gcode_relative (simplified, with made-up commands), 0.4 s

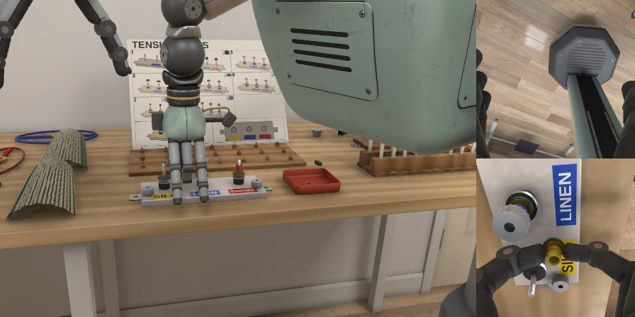R 488 11 42, 0 0 -100, -92 39 0, 14, tips 0 -18 129, 23 91 139, 0 13 130, -23 91 139. L 360 245 282, 0 0 -100, 0 -100 0, 126, tips 0 76 145, 23 -74 147, 0 -74 147, -23 -74 147. Base. Camera -178 380 356, 76 -56 -34, -59 -81 2

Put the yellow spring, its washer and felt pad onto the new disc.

T1 G91 G1 X25.3 Y16.2 Z40.1 A0.0 B0.0 C0.0 S0.0
T2 G91 G1 X-0.3 Y-0.2 Z0.2
